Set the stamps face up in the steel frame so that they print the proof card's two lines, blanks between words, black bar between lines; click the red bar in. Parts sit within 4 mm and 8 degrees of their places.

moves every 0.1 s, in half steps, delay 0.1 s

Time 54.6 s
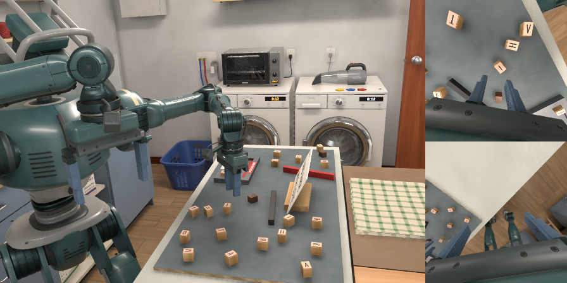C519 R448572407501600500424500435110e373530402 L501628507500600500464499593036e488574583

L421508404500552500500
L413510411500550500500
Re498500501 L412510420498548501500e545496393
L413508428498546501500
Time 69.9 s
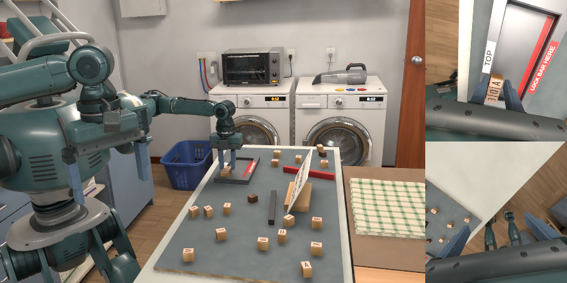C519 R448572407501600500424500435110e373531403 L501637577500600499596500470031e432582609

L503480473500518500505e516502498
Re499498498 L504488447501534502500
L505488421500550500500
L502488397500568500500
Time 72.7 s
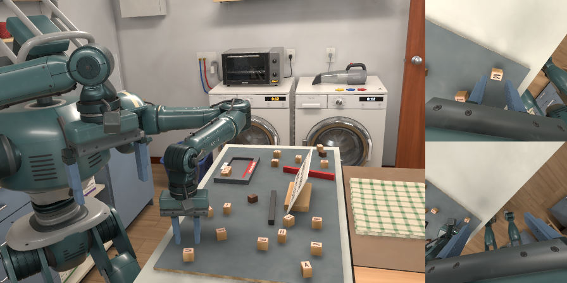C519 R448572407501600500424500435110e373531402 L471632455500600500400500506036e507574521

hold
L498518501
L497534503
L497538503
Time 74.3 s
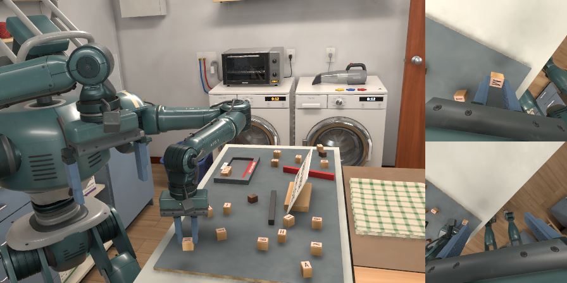C519 R447572407501600500424500435110e373531403 L472632456500600500400500505025e507575522

L535480566501504502500
L546486587501506502500e496492608
L553490606500506500500
L553492612500506500500
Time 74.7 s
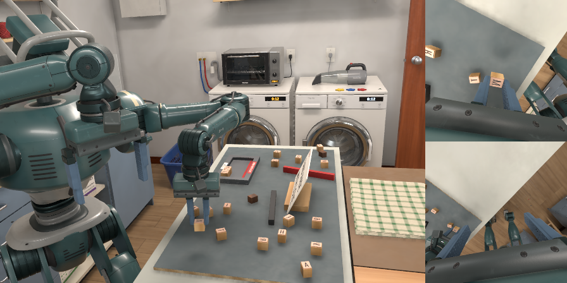C519 R448572407501600500424500435110e373531402 L480627472500600500400500509025e508573539

L551494613500506500500
L549494614500506500500
L546496617500506500500
L543496619502508499500e420514618
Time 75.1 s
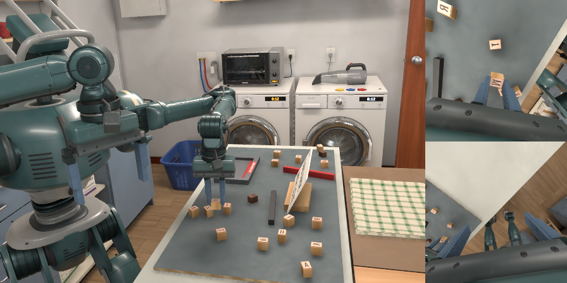C519 R448572407501600500424500435110e373531402 L491626496500600499401500513025e499574568

L539498620502508499500e408516607
L535500621500506500500e400516598
L529502624500506500500e396516582
L523504624500506500500e394516570
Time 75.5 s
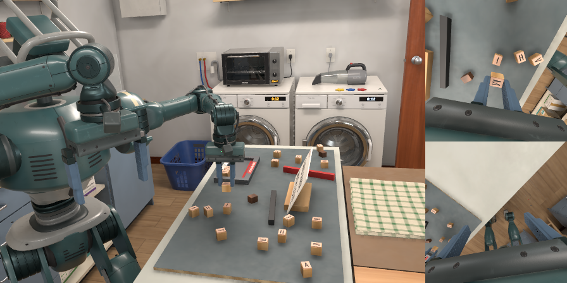C519 R448572407501600500424500435110e373531403 L499626521500600499402500518025e480577591

L519504623502506499500e391514562
L515506625502506499500e394508548
L513508625501508497500e398506536
L509510625499508498500e405510525
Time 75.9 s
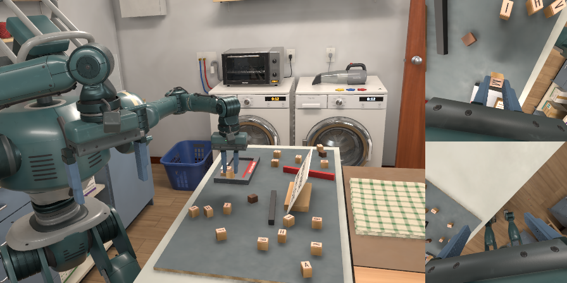C519 R448572407501600500424500435110e373531403 L502627547500600500402500522025e458580604

L504510625500508500500e415510517
L501510621502506499500
L501510615502506499500
L499508594502506499500
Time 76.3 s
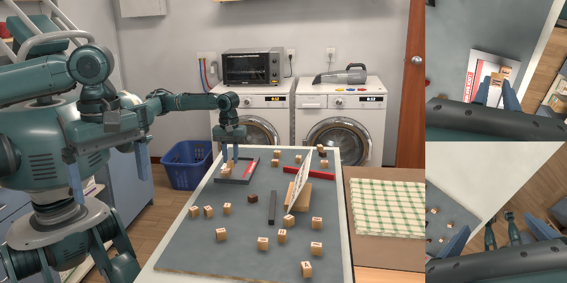C519 R448572407501600500424500435110e373531402 L503630573500600500404500527025e439582609

L499506571
L501504542e483506500
L501502521500502500500
L500500506
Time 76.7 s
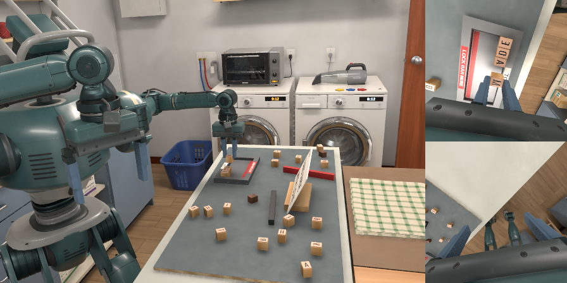C519 R448572407501600500424500435110e373531402 L503631586500600500404500529025e432581609

hold
hold
hold
L498506490502500499500
L497514482504500499500
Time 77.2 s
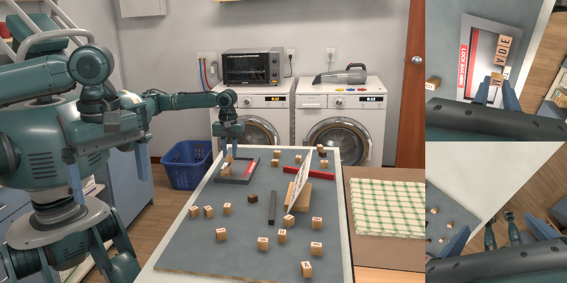C519 R448572407501600500424500435110e373530402 L503631586500600500404500529025e432582609

L496524484
L498530490
L498530494
L499524498
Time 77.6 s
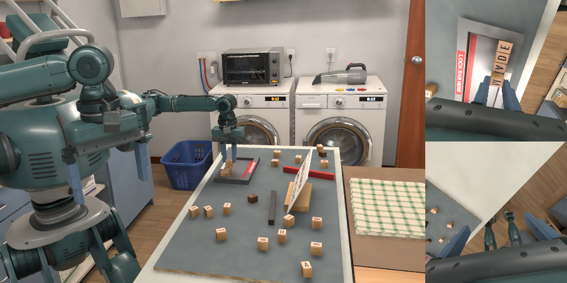C519 R448572407501600500424500435110e373530402 L503635583500600502404500529025e432582609

L497516497
L497508497
L499504496
L499502498500498500510
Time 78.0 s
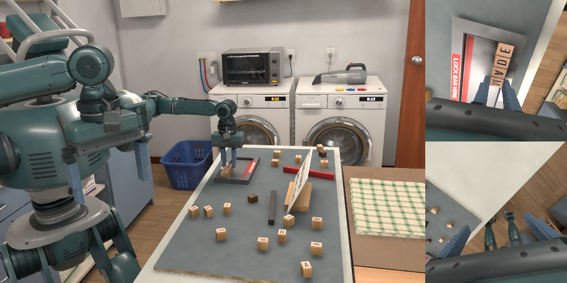C519 R448572407501600500424500435110e373530402 L502639583501600502404500529025e431583609

L499502498500500500506
L500502500500500500500
hold
L500496500
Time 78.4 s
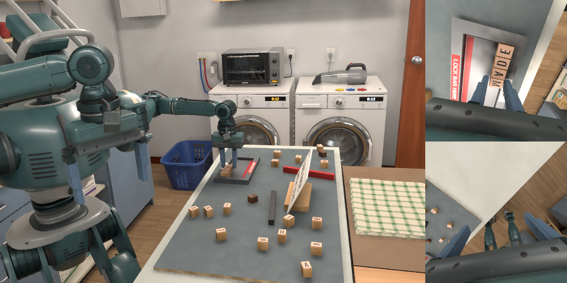C519 R448572407501600500424500435110e373530402 L502639582501600502404500529031e431583609

L500478500e500502500
L499460498
L504464488500496500500
L507478474500488500505
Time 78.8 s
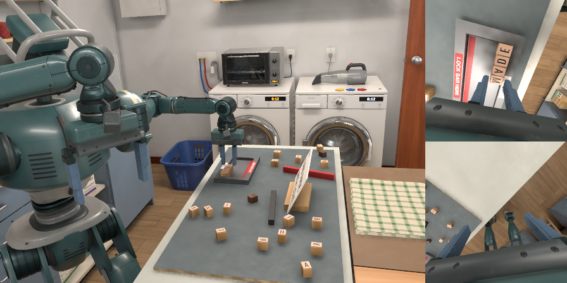C519 R448572407501600500424500435110e373531402 L502635582501600502404500529031e431583609

L514486448498478501500
L520484424498468501500e558500495
L528486400501458502500e582502490
L533490383501452502500e602498481
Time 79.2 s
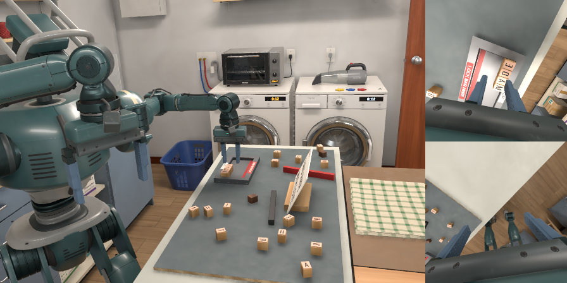C519 R448572407501600500424500435110e373531402 L505631572500600501401500514036e439581609

L534498374500448500500e612496468
L533504372500446500500e615496459
L533508378499448498500
L530514388497450499500
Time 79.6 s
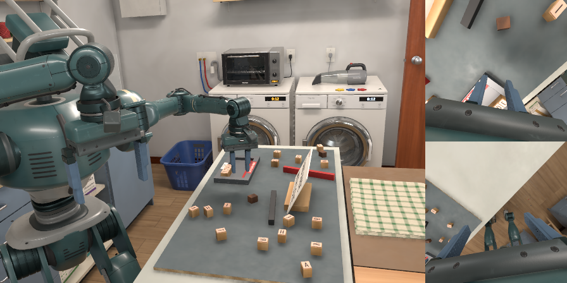C519 R448572407501600500424500435110e373530402 L512630547500600501402500479036e462581602

L524514405498458501500
L519512431500468500500
L512506459500482500500
L506502481497490499500
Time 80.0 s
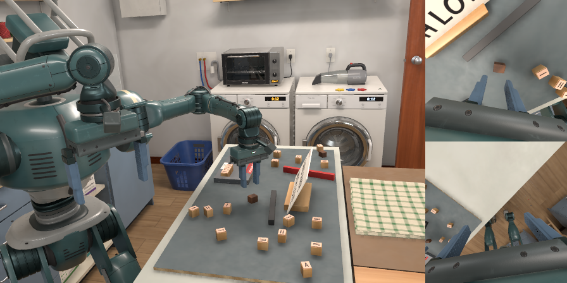C519 R448572407501600500424500435110e373530402 L517632527500600501413500451036e479578592

L502500493
hold
hold
L500516500
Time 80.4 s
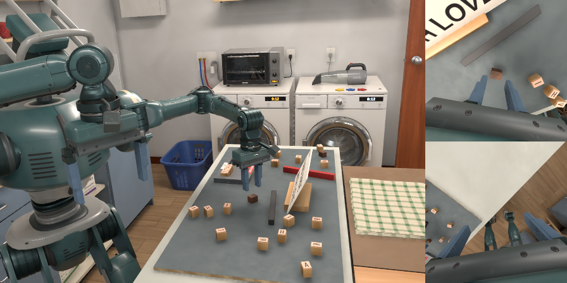C519 R448572407501600500424500435110e373530402 L517633524500600500415500447036e481577590

L500530500500502500500
L503536501
L503532501
L500522500
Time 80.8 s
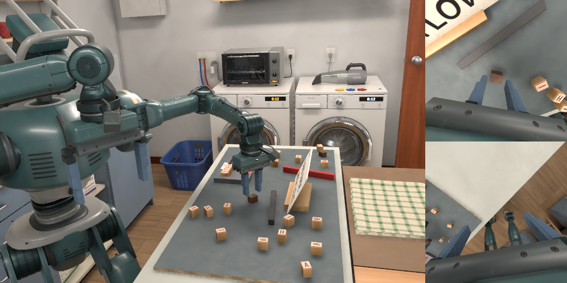C519 R448572407501600500424500435110e373530402 L518638524500600500415500448036e481577590

L498512501500500500483
L500504500
hold
hold
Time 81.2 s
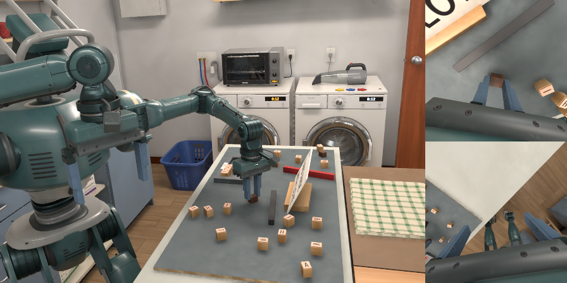C519 R448572407501600500424500435110e373530402 L518641524500600500415500448025e482577590

L500496500
L500474500500500500493
L500452500500500500504
L497450510500504500500
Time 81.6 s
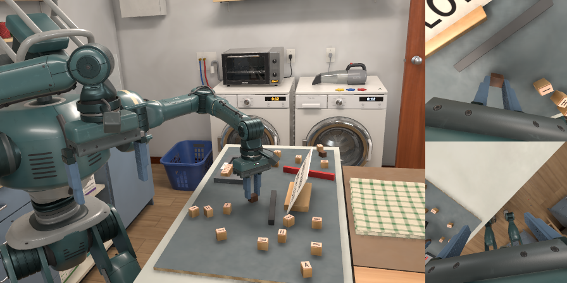C519 R448572407501600500424500435110e373530402 L518639524500600500415500448025e481577590

L494460524500510500500e478512517
L490470548500518500500
L486476571500526500500
L482482594500534500500
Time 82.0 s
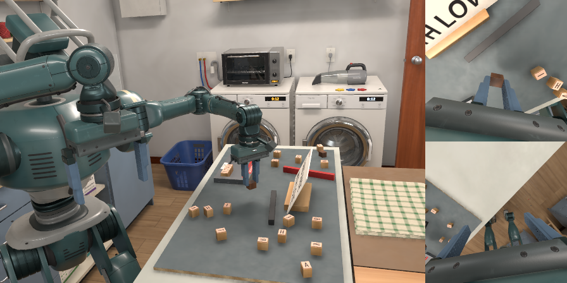C519 R448572407501600500424500435110e373530402 L517630529500600500411500454025e477579594

L480488610500540500500e408520550
L478494617500542500500e405518542
L476498618500544500500e406514533
L477502620502544499500e409508526
